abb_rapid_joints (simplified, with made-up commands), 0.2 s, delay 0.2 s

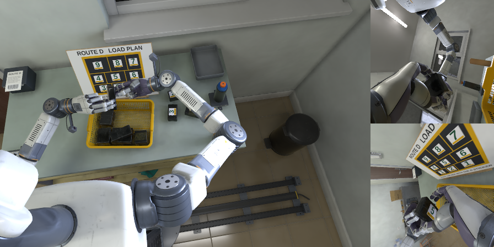R joints 42 44 -51 93 119 -53 63, 521 -54 254, -37 92 10, 62 32 -71, 67, tips 15 5 124, 24 86 125, 6 88 125, -10 40 66, -21 39 60. L joints 26 25 -35 90 134 -63 -131, 488 -20 242, 33 -91 -26, 60 41 -69, 53, tips 16 -11 124, 24 -79 125, 6 -79 125, -10 -43 56, -22 -42 50. Torso joints 817. Base. Camera 46 -255 1052, 35 -6 -93, -15 -99 1
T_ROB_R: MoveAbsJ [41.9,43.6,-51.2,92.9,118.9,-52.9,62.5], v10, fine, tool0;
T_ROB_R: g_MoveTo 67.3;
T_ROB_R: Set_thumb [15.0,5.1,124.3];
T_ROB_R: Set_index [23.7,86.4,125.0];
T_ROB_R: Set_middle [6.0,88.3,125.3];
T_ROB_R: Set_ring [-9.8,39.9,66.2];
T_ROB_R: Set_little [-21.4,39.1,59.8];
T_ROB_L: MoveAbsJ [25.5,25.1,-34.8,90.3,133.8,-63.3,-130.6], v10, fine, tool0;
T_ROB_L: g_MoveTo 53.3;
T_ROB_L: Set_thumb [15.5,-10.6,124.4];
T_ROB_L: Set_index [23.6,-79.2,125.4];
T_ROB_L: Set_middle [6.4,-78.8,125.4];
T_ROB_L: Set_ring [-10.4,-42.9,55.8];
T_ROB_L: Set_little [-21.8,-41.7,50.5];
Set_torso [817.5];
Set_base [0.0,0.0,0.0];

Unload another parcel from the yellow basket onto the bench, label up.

T_ROB_R: MoveAbsJ [42.0,42.5,-52.0,94.2,117.7,-51.2,64.9], v30, fine, tool0;
T_ROB_R: g_MoveTo 55.1;
T_ROB_R: Set_thumb [15.0,13.0,124.3];
T_ROB_R: Set_index [23.7,84.0,125.0];
T_ROB_R: Set_middle [6.0,80.1,125.3];
T_ROB_R: Set_little [-20.7,39.3,59.1];
T_ROB_L: MoveAbsJ [25.5,25.1,-34.8,90.3,133.8,-63.2,-130.6], v10, fine, tool0;
T_ROB_L: g_MoveTo 38.3;
T_ROB_L: Set_thumb [16.8,-36.6,120.3];
T_ROB_L: Set_index [22.5,-65.8,123.4];
T_ROB_L: Set_middle [6.0,-64.4,122.0];
T_ROB_L: Set_ring [-10.2,-42.3,55.9];
T_ROB_L: Set_little [-21.4,-41.7,50.4];
